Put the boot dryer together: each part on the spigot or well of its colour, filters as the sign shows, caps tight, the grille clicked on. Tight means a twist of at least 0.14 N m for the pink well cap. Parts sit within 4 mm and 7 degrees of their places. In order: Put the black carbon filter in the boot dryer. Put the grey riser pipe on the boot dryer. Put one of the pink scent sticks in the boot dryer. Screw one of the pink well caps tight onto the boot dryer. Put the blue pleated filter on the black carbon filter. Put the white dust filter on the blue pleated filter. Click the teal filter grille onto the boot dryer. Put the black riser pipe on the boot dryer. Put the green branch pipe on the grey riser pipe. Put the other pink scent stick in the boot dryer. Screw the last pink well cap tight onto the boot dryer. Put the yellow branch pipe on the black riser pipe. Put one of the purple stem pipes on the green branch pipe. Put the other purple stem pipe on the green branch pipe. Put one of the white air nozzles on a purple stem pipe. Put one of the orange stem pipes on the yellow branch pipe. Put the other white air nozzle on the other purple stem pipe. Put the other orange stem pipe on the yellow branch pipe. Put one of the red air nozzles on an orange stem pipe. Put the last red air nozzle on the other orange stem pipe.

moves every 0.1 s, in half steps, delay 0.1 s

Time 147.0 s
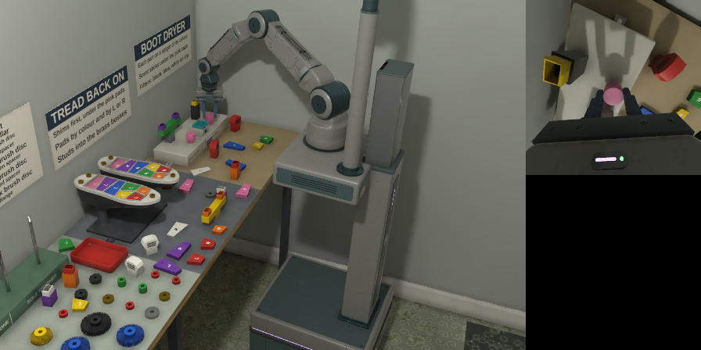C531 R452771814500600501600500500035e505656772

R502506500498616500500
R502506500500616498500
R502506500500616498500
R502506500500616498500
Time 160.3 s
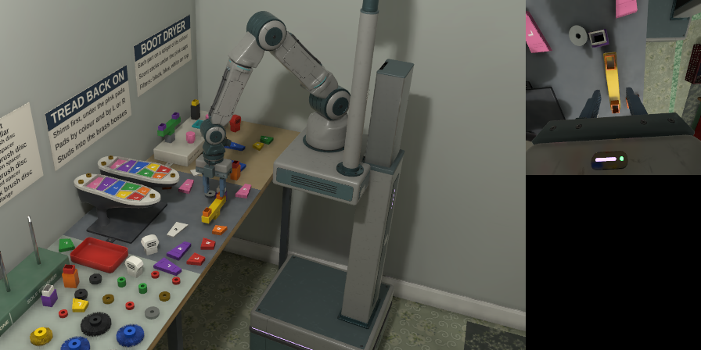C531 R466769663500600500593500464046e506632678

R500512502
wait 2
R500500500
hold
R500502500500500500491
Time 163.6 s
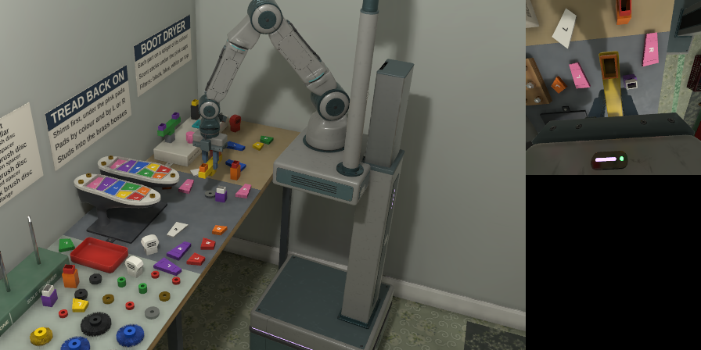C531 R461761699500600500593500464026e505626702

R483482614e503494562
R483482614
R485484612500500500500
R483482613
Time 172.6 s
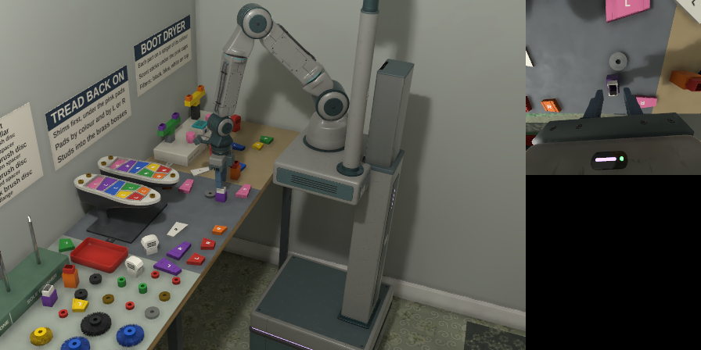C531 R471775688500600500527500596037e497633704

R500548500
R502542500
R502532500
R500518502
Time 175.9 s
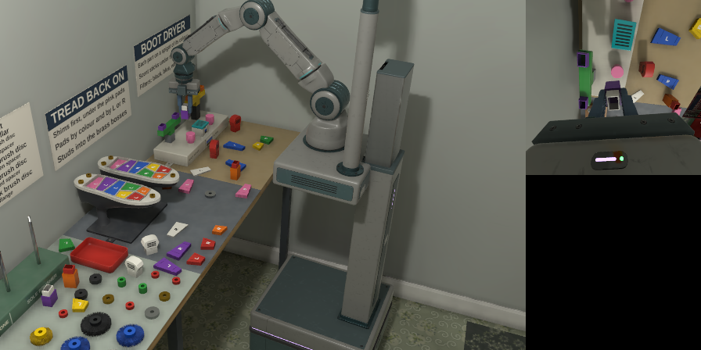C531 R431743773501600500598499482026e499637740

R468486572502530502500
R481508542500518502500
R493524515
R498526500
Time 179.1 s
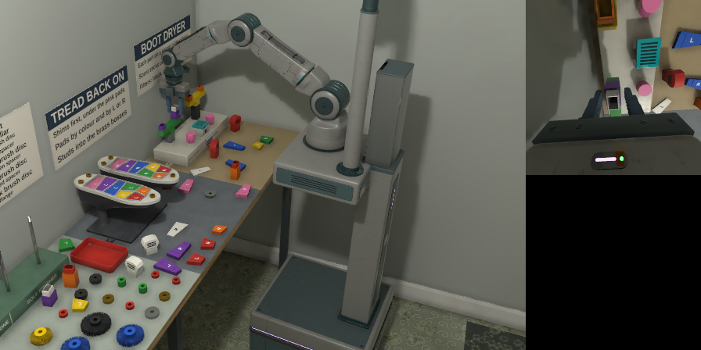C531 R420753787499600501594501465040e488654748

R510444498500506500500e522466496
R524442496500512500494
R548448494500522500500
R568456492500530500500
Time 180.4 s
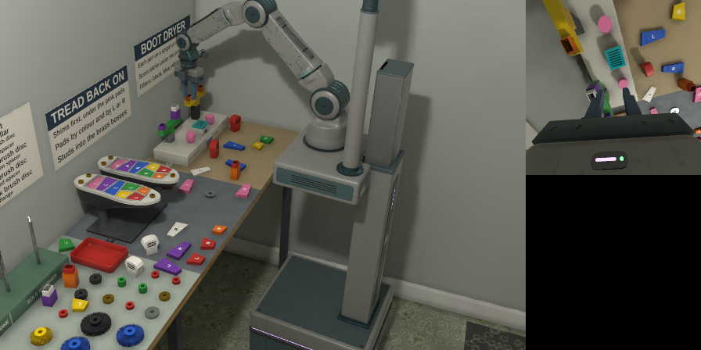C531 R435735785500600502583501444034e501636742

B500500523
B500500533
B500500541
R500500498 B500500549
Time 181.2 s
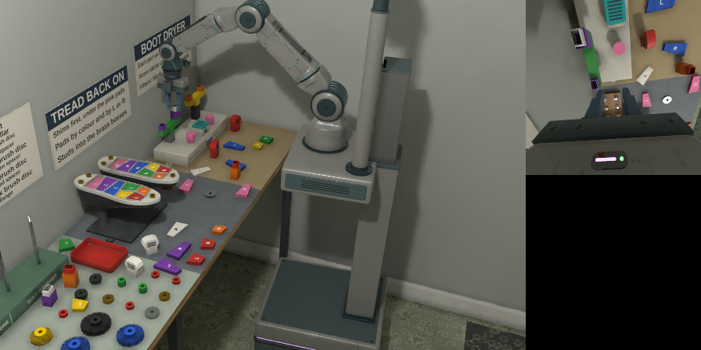C531 R422735754499600501592501462034e495636726

B500500580
R500500498 B500500584
B500500587
B500500589
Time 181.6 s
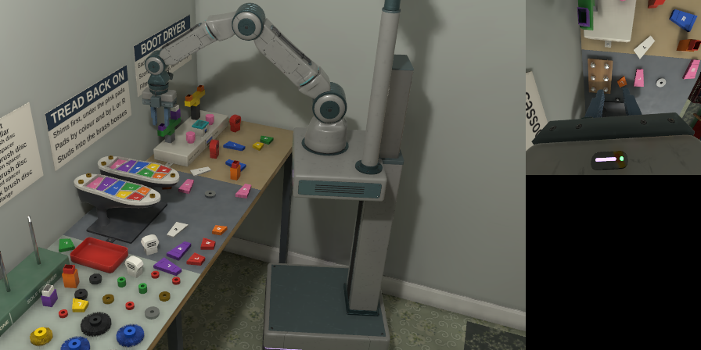C531 R415735719499600501599501483034e492636708

B500500589
B500500589
B500500588
B500500586
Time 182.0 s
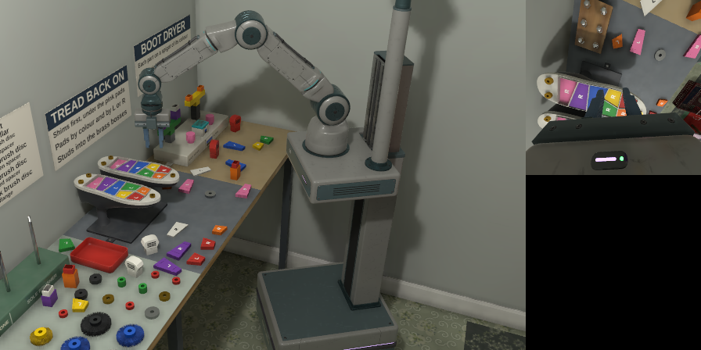C531 R416735678499600501600501508034e494636687

B500500582
B500500577
B500500572
R500500502 B500500566
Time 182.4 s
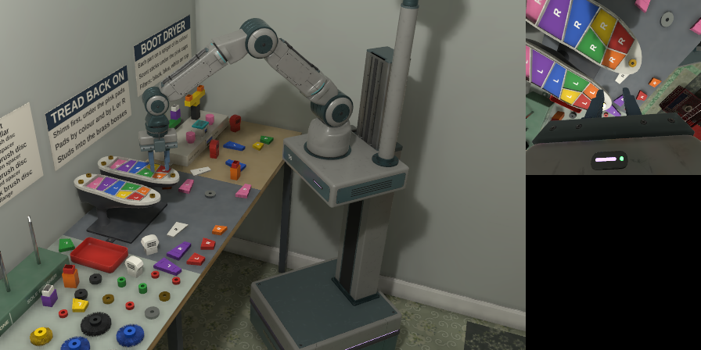C531 R427735642499600501595501531034e501636668

B500500559
B500500551
R498500502 B500500543
B500500535
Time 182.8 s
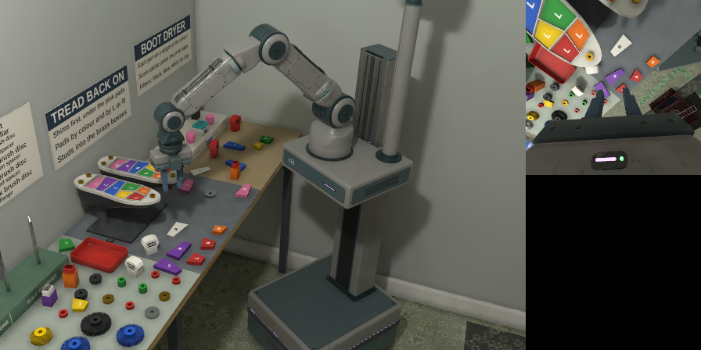C531 R440735617498600501588501547034e508636656

B500500526
B500500516
R498500502500502500500 B500500507
B505500501
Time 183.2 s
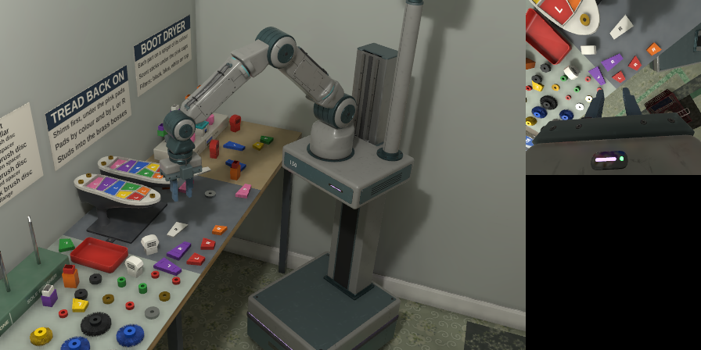C531 R448735607498600500584501554034e513636651

B514500500
B526500500
B538500500
B548500500
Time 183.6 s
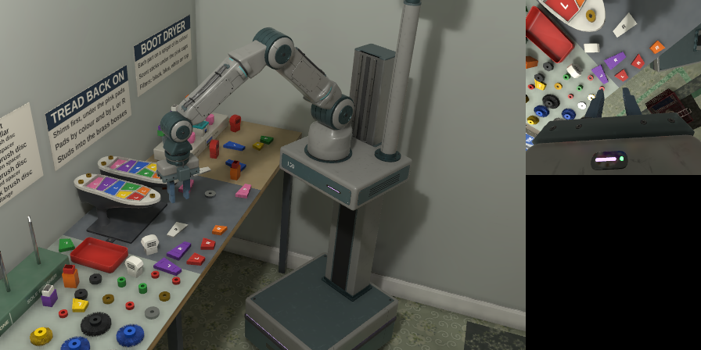C531 R444735604498600500584501554034e509636647

B556500500
B563500500
B568500501
B571500501
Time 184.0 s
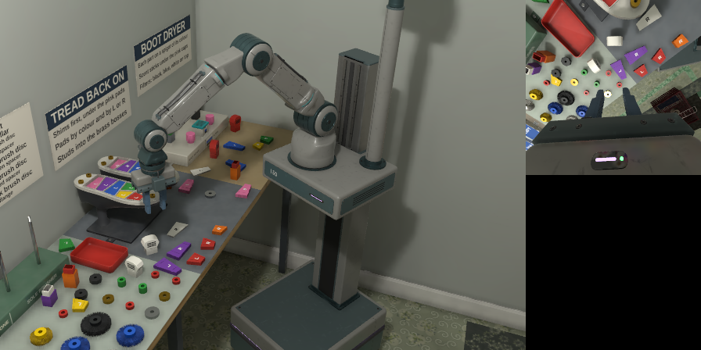C531 R428735589498600500584501554034e493636633

B571500501
B570500501
B567500501
B562500501
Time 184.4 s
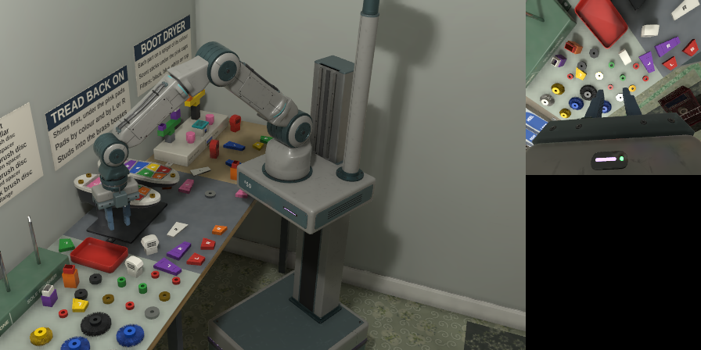C531 R406735569498600500584501554034e471636613

B554500500
B545500500
B535500500
B525500500
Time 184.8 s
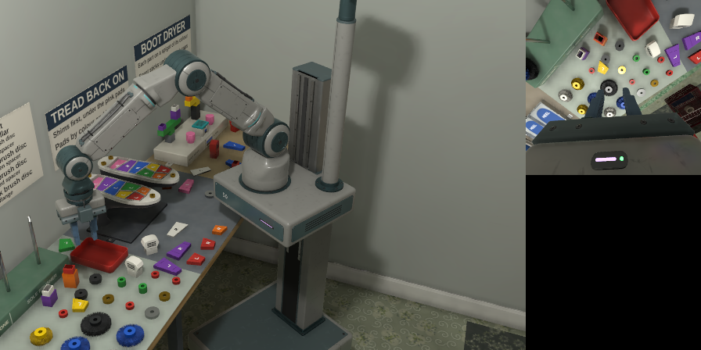C531 R389736554499600501584501554034e454636598

B513500500
hold
hold
hold
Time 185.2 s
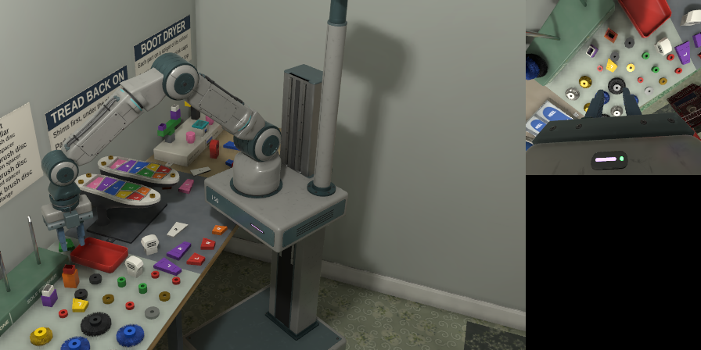C531 R384736549499600501584501554034e449636593

hold
hold
hold
R489516504500508500500
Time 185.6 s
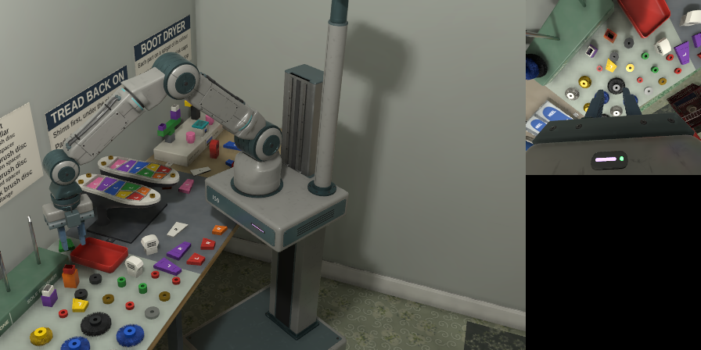C531 R385735549498600500584501554034e450636593

R473534507500518500500
R455556510500532498500
R443566512500542498500
R435576513500550500500
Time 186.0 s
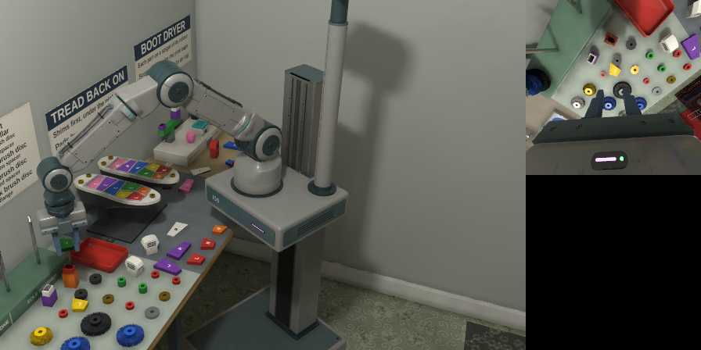C531 R379743551499600500592500540034e446640591

R433576513500554500500
R433576513498554500500
R436574515498550500500
R447568513500542500500
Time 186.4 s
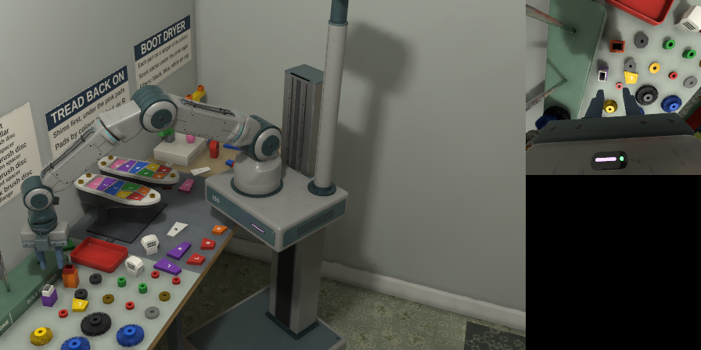C531 R365759553500600500600500504034e436656587

R465560508500530500500
R482548503498516500500
R494536501
R500522500
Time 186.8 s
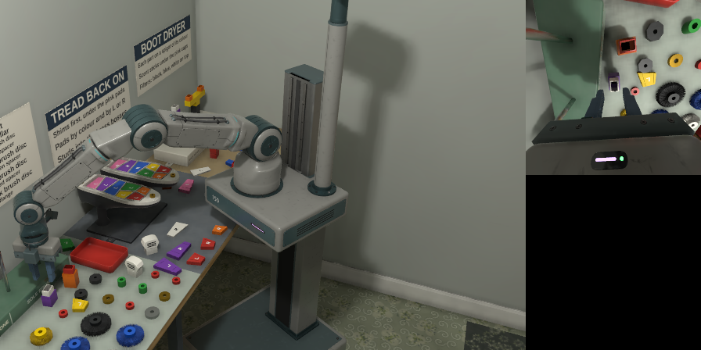C531 R358770555500600500599500485034e429669586

R502512500
hold
R500502500
hold
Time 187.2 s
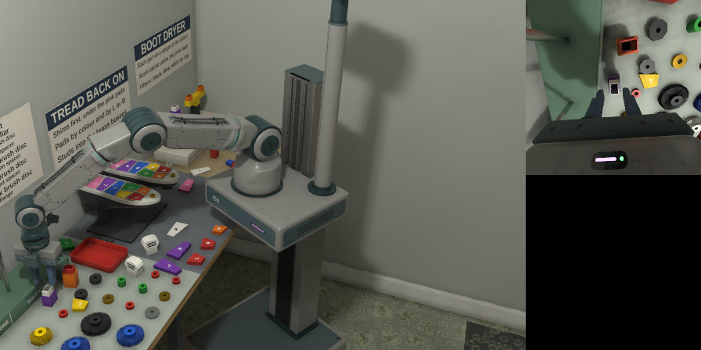C531 R359773555500600500599500486034e429670586

hold
R500498500500488500520
R500496500500474500500
R500494502500460500500
R500494500500450502500
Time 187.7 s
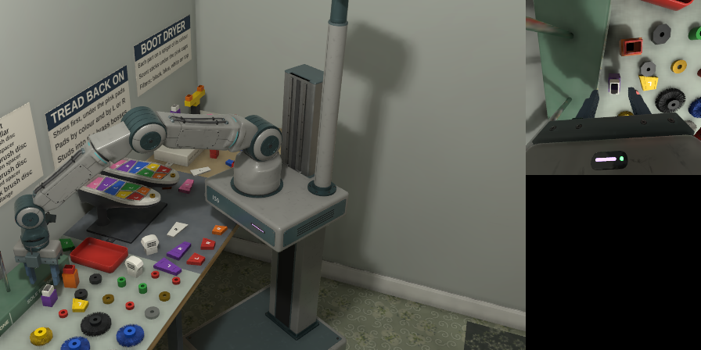C531 R359772555500600500600500497054e428670586

R500494500500442502500
R500494500500438500500
R500494502500438500500
R502494500500438500500
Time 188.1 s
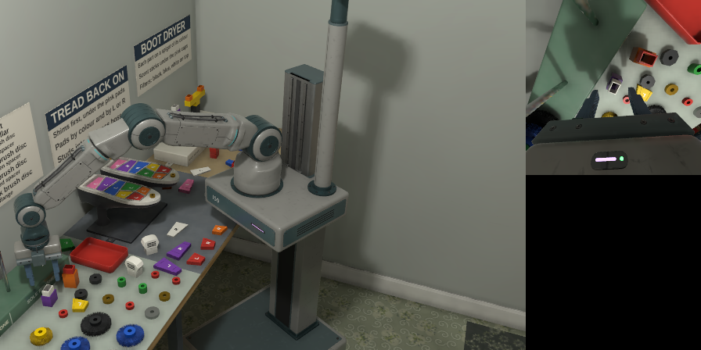C531 R359771555500600500593500538054e427669588

R502494500500438500500
R500496500500438500500
R500496500500438500500
R500494500500438500500
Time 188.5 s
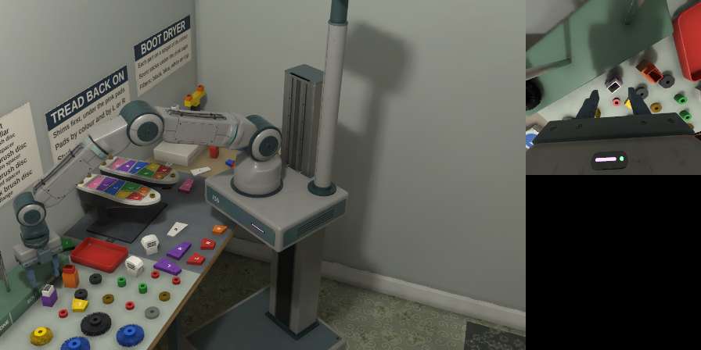C531 R359770555500600500568500573054e426668591

R502494500500440500500
R500494500498442500500
R500494500498448500500e491496520
R500496502500458500500
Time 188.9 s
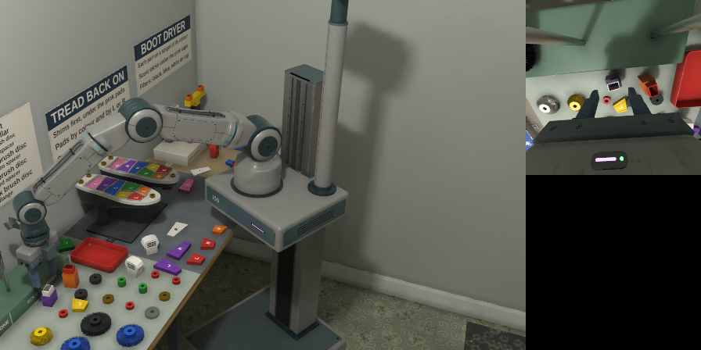C531 R359769555500600500532500595054e425667594

R502510500500476500500
R500524500
R500524500
R500514500
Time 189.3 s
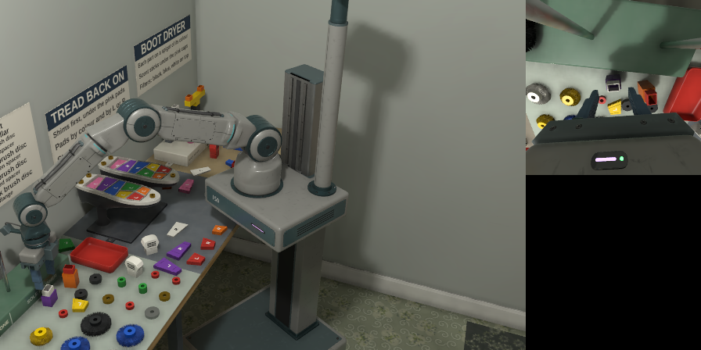C531 R359772555500600500517500599054e423668596

R500504500
hold
hold
R502516500500500500491
R502534500500498500500
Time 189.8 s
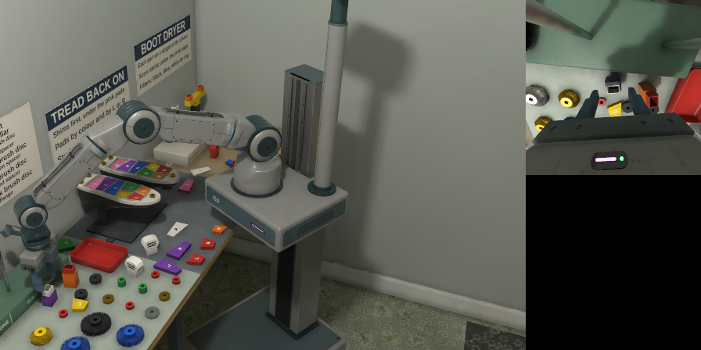C531 R359773555500600500518500598054e423669595

R502550500
R500552500
R500546500
R500536500
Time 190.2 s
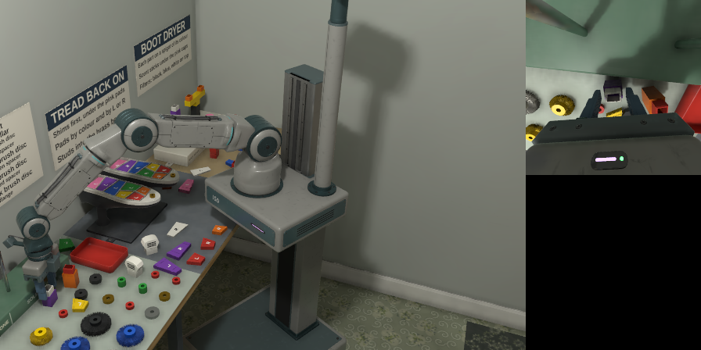C531 R359783555500600500517500599045e422675594

R500520500
hold
R500500500
R500500500500500500460
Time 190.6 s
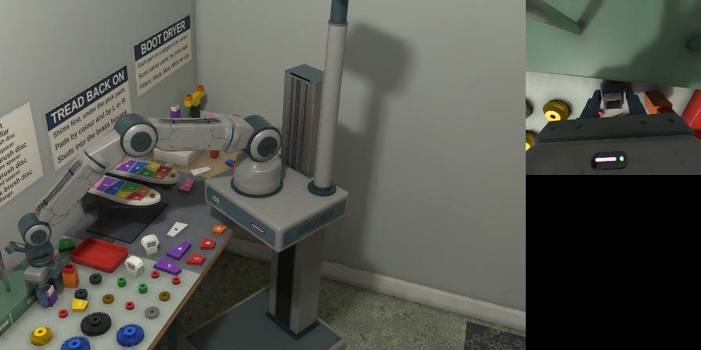C531 R359786555500600500517500599045e421678594

R500500500500500500460
R500500500500500500466
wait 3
R500478502
R503454504
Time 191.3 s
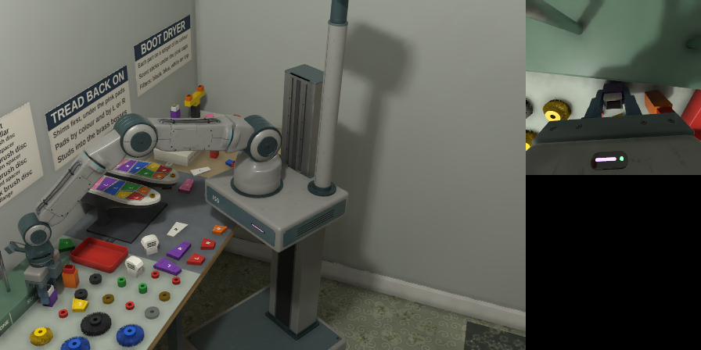C531 R359786555500600500517500599034e421678594

R510430510500494500500
R524422522502488500500
R534414533500480500500
R543412539500478500500
